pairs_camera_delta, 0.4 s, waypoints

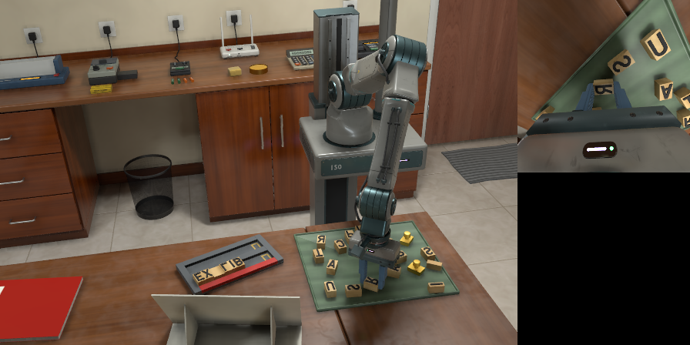R 277 263 1344, 6 87 49, -86 -21 47, 35. Base. Camera 928, -5 -87 -49

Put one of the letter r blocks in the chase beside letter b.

position x=-34 y=-42 z=-11 rotation rx=+0.1 ry=+2.1 rz=+1.2 grip=-8 | base forward=+0 left=+0 turn_left=+0.0
